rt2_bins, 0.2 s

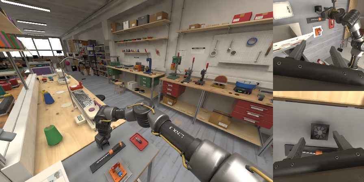R 647 19 71, 25 11 -96, 64 -76 7, 80. L 428 260 431, 20 -55 -81, 0 -83 56, 70. Base. Camera 136 -33 668, 85 -33 -40, -36 -93 0

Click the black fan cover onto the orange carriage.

0 138 133 128 143 126 82 69 128 128 128 128 128 128 93 128 128 128
